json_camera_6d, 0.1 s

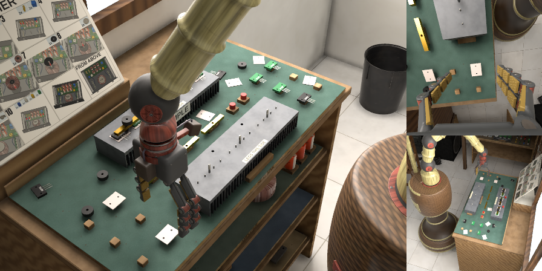R -72 146 1039, 2 74 67, 74 44 -51, 107. Base. Camera 890, -2 -74 -67
{"arm": {"position": [-0.072, 0.146, 1.039], "rotation": [0.676, -0.506, 0.536, 0.736, 0.443, -0.512], "gripper": 0.107}, "base": [0.000, 0.000, 0.000]}

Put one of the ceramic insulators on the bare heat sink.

{"arm": {"position": [-0.072, 0.171, 1.051], "rotation": [0.617, -0.531, 0.581, 0.787, 0.406, -0.465], "gripper": 0.067}, "base": [0.000, 0.000, 0.000]}
